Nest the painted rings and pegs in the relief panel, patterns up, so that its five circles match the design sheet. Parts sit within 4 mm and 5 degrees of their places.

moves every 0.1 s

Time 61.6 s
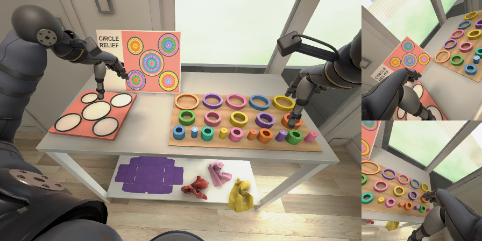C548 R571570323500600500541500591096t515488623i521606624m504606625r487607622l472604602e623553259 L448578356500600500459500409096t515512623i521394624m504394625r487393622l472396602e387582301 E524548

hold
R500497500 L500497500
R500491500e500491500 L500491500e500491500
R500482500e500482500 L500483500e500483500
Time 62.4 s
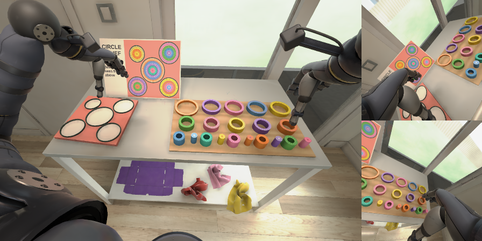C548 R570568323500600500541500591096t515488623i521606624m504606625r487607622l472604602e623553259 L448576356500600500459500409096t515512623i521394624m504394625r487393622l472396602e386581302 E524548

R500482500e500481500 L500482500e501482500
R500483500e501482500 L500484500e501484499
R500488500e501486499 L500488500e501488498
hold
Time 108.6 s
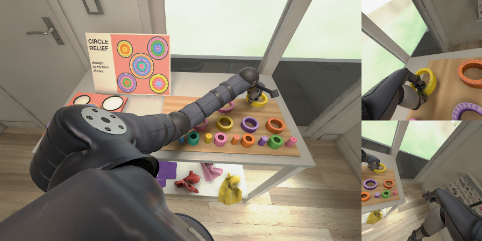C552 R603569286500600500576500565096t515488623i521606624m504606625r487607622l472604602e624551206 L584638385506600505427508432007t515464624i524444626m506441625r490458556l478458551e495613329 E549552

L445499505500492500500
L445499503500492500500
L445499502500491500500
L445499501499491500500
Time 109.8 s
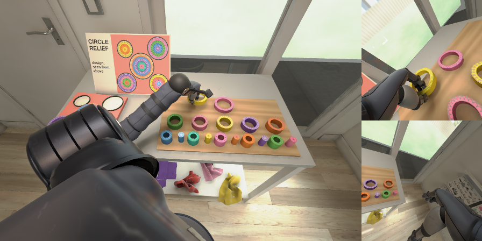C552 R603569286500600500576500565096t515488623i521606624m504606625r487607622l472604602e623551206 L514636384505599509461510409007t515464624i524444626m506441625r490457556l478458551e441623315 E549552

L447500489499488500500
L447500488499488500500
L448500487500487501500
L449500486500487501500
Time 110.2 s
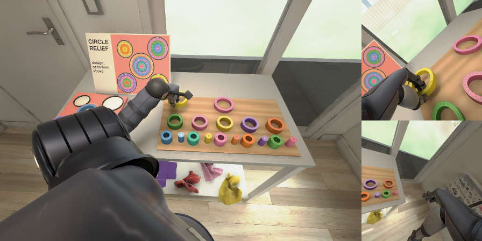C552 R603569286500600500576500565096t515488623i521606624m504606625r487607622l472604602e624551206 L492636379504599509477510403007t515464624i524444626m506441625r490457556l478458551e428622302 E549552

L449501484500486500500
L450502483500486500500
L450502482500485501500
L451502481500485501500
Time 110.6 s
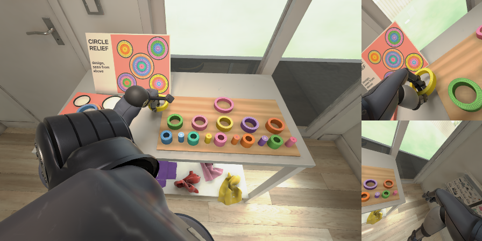C552 R603569286500600500576500565096t515488623i521606624m504606625r487607622l472604602e624551206 L470636372502599510497510401007t515464624i524444626m506441625r490457556l478458551e421622285 E549552

L452502480500484500500e490495459
L453502479500484500500t503484495m500508496
L453501478500484500500
L454501478500484501500e498492461
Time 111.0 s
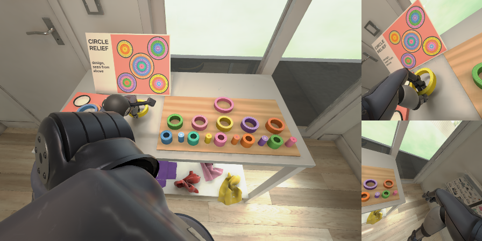C552 R603569286500600500576500565096t515488623i521606624m504606625r487607622l472604602e624551206 L450637363500599511520510403007t515464624i524444626m507441625r490457556l478458551e418619267 E549552

L455501477500483501500e489482464
L455502476501483501500e490481465
L455502475501483500500e500487465
L457501475500483500500e507492467
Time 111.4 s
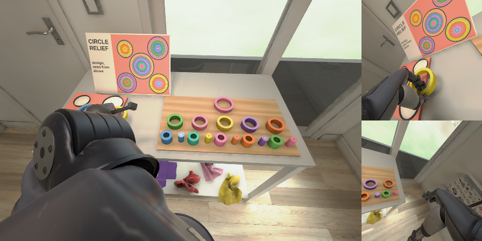C552 R603569286500600500576500565096t515488623i521606624m504606625r487607622l472604602e624551206 L430637352497599511544511411007t515464624i524443626m507441625r490457556l478458551e416613251 E549552

L460501476500484500500e509493472
L464503478500485501500e510495475
L474509484500489501500
L485514491500494501500
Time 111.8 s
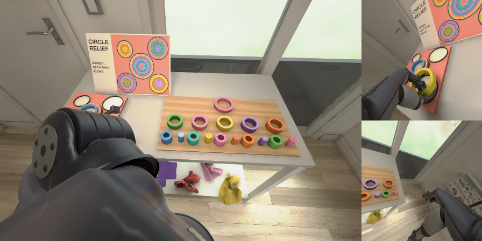C552 R603569286500600500576500565096t515488623i521606624m504606625r487607622l472604602e623551206 L415639344494599510562512422007t515464624i524443626m507441625r490457556l478458551e420611241 E549552

L494511496
L499504499
hold
hold
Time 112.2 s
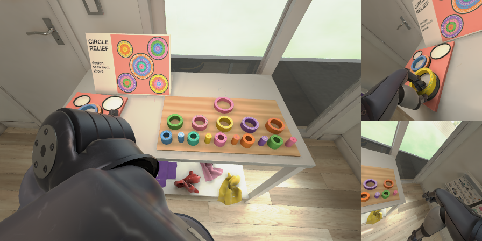C552 R603569286500600500576500565096t515488623i521606624m504606625r487607622l472604602e623551206 L414642342494599510563512423007t515465624i524443626m507441625r490457556l478458551e421611239 E549552

L499504499500500499500
L499508499499500498500
L499507499e496497499
L499504500e493494500
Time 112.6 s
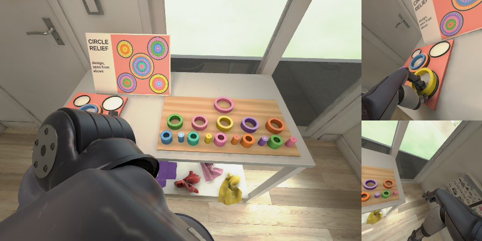C552 R603569286500600500576500565096t515488623i521606624m504606625r487607622l472604602e623551206 L413644342495599509563510423007t515465624i524443626m507441625r490457556l478458551e421611239 E549552

L500502501e495496500
L500501501
L501501501
L501501500t502488496i498507497m499505497
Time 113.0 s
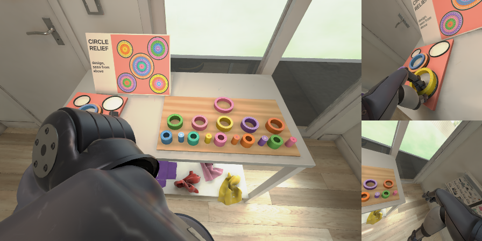C552 R603569286500600500576500565096t515488623i521606624m504606625r487607622l472604602e623551206 L414645342495599509563510423007t515465624i524443626m507441625r490457556l478458551e420610239 E549552

L501501499t501496499i499502499m500502499
L500501499t500501500i500499500m500499500
L500501499t500502500i500498500m500498500
L499502500t500503500i500497500m500497500
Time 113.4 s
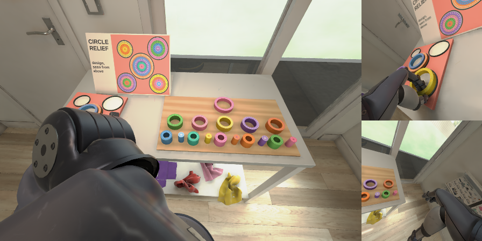C552 R603569286500600500576500565096t515488623i521606624m504606625r487607622l472604602e624551206 L414646342495599509563510423011t515467624i524441626m507439625r490457556l478458551e420610239 E549552

Lt500504500i500496500m500496500
Lt500507500i500491500m500493500r500502503l500500503
Li500493500m500495500r500502506l500501503
Lr500501504l501502506
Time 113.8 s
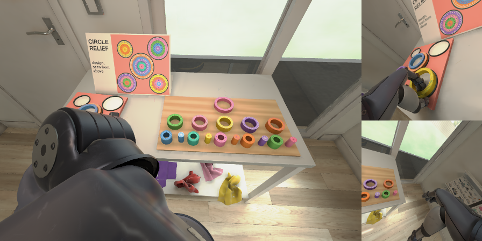C552 R603569286500600500576500565096t515488623i521606624m504606625r487607622l472604602e623551206 L413646342495599509563510423025t515473624i524433626m507433625r490459560l478459554e420610239 E549552

L500498500t500501500r500500502l500501503
L501489500r500500502l500500503
L505480503500501500500l500500502
L519480512500507500500r500500502
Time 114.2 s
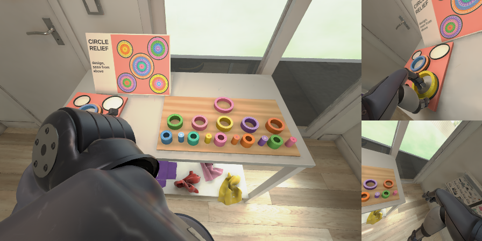C552 R603569286500600500576500565096t515488623i521606624m504606625r487607622l472604602e623551206 L415641343495599510562510422026t515474624i524433626m507433625r490459563l478460558e419609240 E549552

L534487522499514500500r500500502e484502527
L544494528499518500500r500500502l500500501e485505535
L547498529499519500500r500500502e489508537
L548500527500518500500e492508538
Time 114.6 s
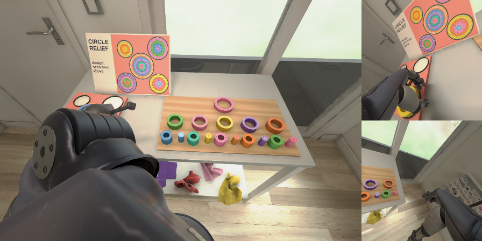C552 R603569286500600500576500565096t515488623i521606624m504606625r487607622l472604602e624551205 L434638355497600509540509409026t515474624i524433626m507433625r490459565l478460559e413612253 E549552

L548500525500518499500r500501501l501501501
L549500524500518499500
L550500523500518500500
L550500522500517500500
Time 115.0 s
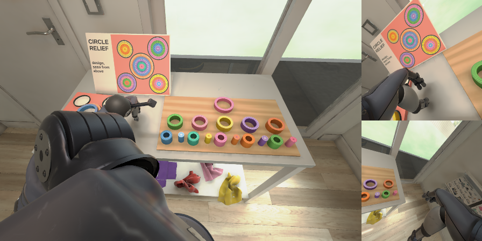C552 R603569286500600500576500565096t515488623i521606624m504606625r487607622l472604602e624551206 L455638365500600509514509401026t515474624i524433626m507433625r490460566l479461560e412615271 E549552

L550500521499517500500e503503546
L551500519500517500500e506502546
L552500517500516500500e511503544
L552500516500515499500e516503543
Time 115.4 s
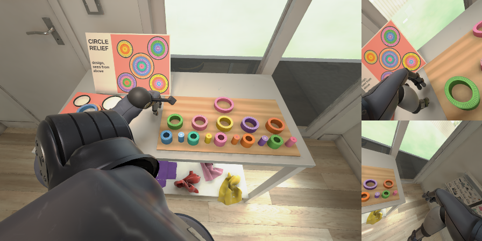C552 R603569286500600500576500565096t515488623i521606624m504606625r487607622l472604602e624551206 L477638373501600508490508401026t515474624i524433626m507433625r490460566l479461560e415617291 E549552

L553499515500515499500e519502542
L553500514500514500500e522501540
L553500513500513500500
L554500511500513499500
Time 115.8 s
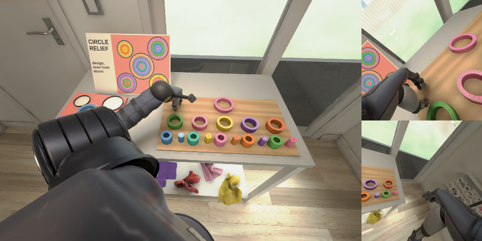C552 R603569286500600500576500565096t515488623i521606624m504606625r487607622l472604602e624551206 L500639379502600507470508405026t515474624i524433626m507433625r490460566l479461560e425617309 E549552

L555500509500513499500
L555499508500512500500
L555500506500512500500
L555500504500512499500
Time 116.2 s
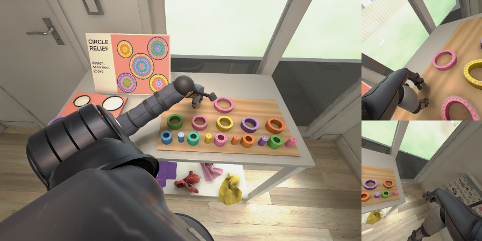C552 R603569286500600500576500565096t515488623i521606624m504606625r487607622l472604602e623551206 L523639382503600507453507412026t515474624i524433626m507433625r490460566l479461560e440618322 E549552

L555500503500511499500
L552500502500510499500
L548501501500509499500
L539502500500507499500
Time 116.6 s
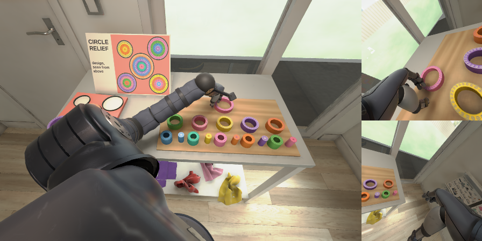C552 R603569286500600500576500565096t515488623i521606624m504606625r487607622l472604602e623551206 L544639383504600506441507419026t515474624i524433626m507432625r490460566l479461560e457619328 E549552

L528503499500504500500
L515502499500502500500
hold
hold
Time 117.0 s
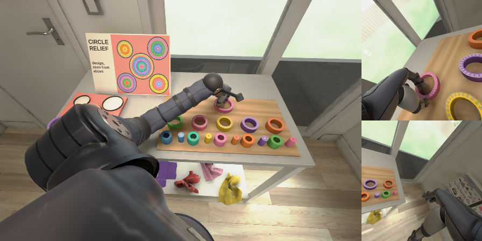C552 R603569286500600500576500565096t515488623i521606624m504606625r487607622l472604602e623552206 L550640383504600506439507421026t515474624i524433626m507433625r490460566l479461560e464619329 E549552

hold
L500510500
L500519500
L500522499
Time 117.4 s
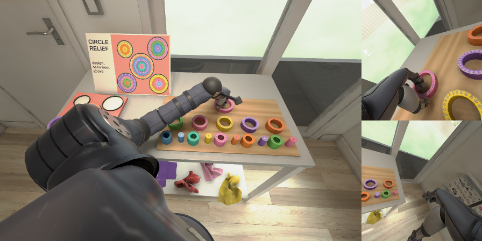C552 R603569286500600500576500565096t515488623i521606624m504606625r487607622l472604602e623552206 L550645383504600506439507421026t515474624i524433626m507432625r490460566l479461560e463620328 E549552

L500518500
L500511500
hold
hold
Lt500496500i500506500m499503501
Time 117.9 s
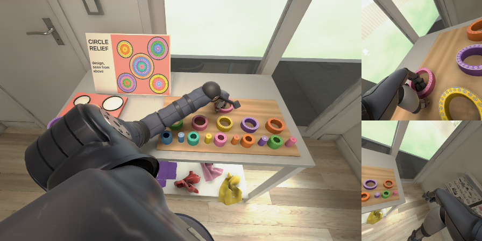C552 R603569286500600500576500565096t515488623i521606624m504606625r487607622l472604602e623552206 L550649383504600506439507421026t515474624i524433626m507432625r490460566l479461560e463621326 E549552

Lt500495500m499504501
Lt500495500i500507500m500505500
Lt500496500i500507500m500506500
Lt500496500i500507500m500506500
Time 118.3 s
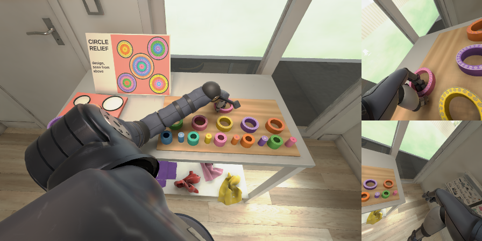C552 R603569286500600500576500565096t515488623i521606624m504606625r487607622l472604602e623552206 L550649383504600506439507421014t515468624i524441626m506438626r490460566l479461560e463621326 E549552

Lt500496500i500507500m500506500
Lt500500499i500502499m500506500
Lt500497499i499504498m500502499
L500498500t501490497i499506498m500503498r500500499l500500499
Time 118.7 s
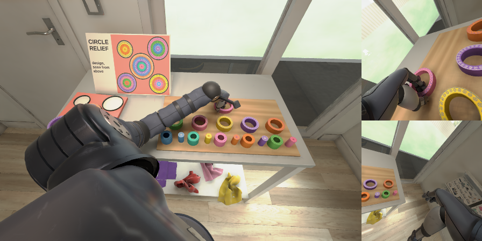C552 R603569286500600500576500565096t515488623i521606624m504606625r487607622l472604602e623552206 L550649383504600506439507421010t515469625i524444626m506443626r490460566l479461560e463621326 E549552

L500491500t502483495i498508498m499505497r500500497l500500497
L500484500t502480493i498510496m499507496l501500497
L500477500t502481494m499508496r500500497
L500475500i498510496r500500497l501499497
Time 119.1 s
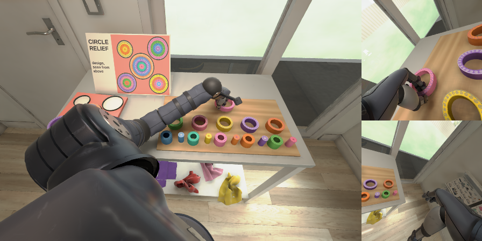C552 R603569286500600500576500565096t515488623i521606624m504606625r487607622l472604602e623552206 L550643383504600506439507421007t515466624i524445626m506443625r490460563l479461557e463619328 E549552

L500482500
Lr500500497l500500498
Lr500500497l500500498
hold
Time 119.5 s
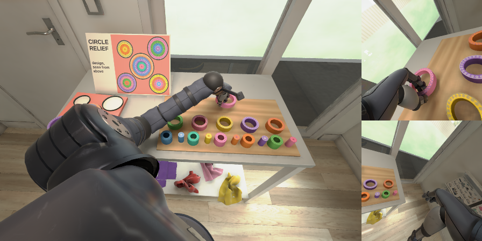C552 R603569286500600500576500565096t515488623i521606624m504606625r487607622l472604602e623552206 L550638383504600506439507421007t515466624i524445626m506443625r490460559l479460553e464618329 E549552

L497500499
L486500499500498499500r500499498l500499498
L472500499500495499500
L458499499500493499500
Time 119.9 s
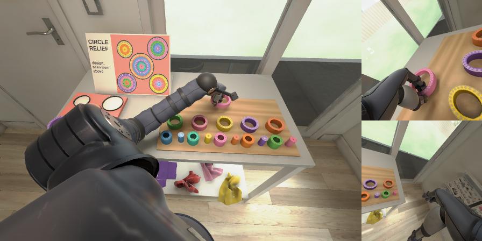C552 R603569286500600500576500565096t515488623i521606624m504606625r487607622l472604602e623552206 L542638383505600506443508418007t515466624i524445626m506443625r491459557l479459551e459619328 E549552

L449499499500491500500t503482494r499498499l500499499
L446500499500489500500
L447500499500489500500
L447500499500489500500
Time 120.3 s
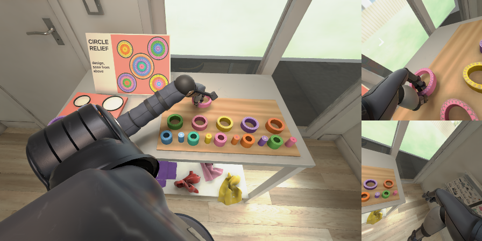C552 R603569286500600500576500565096t515488623i521606624m504606625r487607622l472604602e623552206 L519638382504600507456508410007t515466624i524445626m506443625r490458556l478459551e441618322 E549552

L447500500500488500500
L447500500500487500500
L447500499500487500500
L448500499500487500500
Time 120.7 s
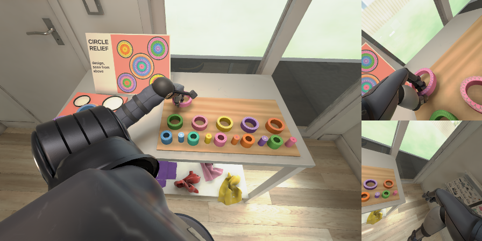C552 R603569286500600500576500565096t515488623i521606624m504606625r487607622l472604602e624552205 L497638382504600508474509404007t515466624i524445626m506443625r490458556l478459551e426617312 E549552

L448500500500486500500
L448500500500486500500
L448500500500486501500e481497474
L448500501501486501500e484497475
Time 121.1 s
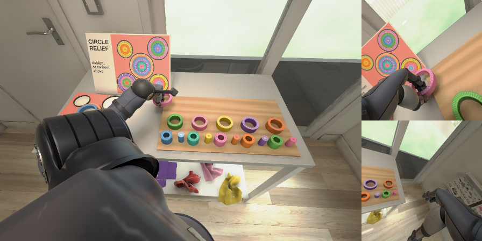C552 R603569286500600500576500565096t515488623i521606624m504606625r487607622l472604602e623551206 L474638382502600509494509401007t515466624i524445626m506443625r490458556l478459551e417615300 E549552

L448501501501486500500e488498475
L448501501500486500500e490498476
L448500501500486500500e492498478
L448500502500486500500e494498480
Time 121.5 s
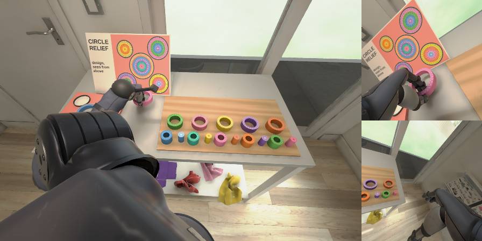C552 R603569286500600500576500565096t515488623i521606624m504606625r487607622l472604602e623551206 L452638383501600510515510402007t515466624i524445626m506443625r490458556l478459551e413614290 E549552

L448500502500486501500e495498483
L448500502501486501500e495497485
L448500502501487500500
L451500502501488500500
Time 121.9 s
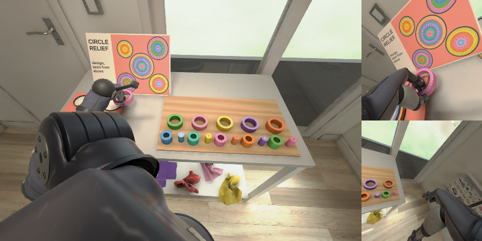C552 R603569286500600500576500565096t515488623i521606624m504606625r487607622l472604602e623551206 L429638384500599511534510406007t515466624i524445626m506443625r490458556l478459551e411613283 E549552

L456501502500490501500
L468508501500493501500
L481513501501496500500
L492510500501498500500
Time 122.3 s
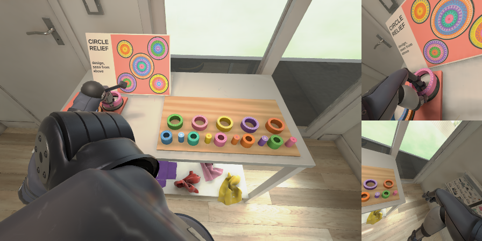C552 R603569286500600500576500565096t515488623i521606624m504606625r487607622l472604602e624551206 L417642384499599511542510410007t515466624i524445626m506443625r490458556l478459551e410613280 E549552

L498503500
hold
hold
L500505500
L500509500500500501500
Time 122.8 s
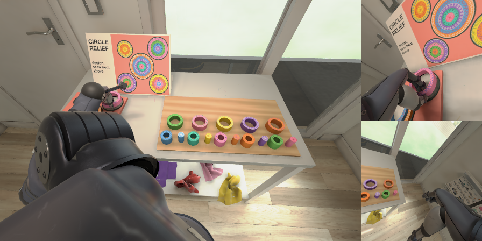C552 R603569286500600500576500565096t515488623i521606624m504606625r487607622l472604602e623551206 L417643385498599511542511410007t515466624i524445626m506443625r490458556l478459551e411614280 E549552

L500508499
L500504499
L500502500
L500501501
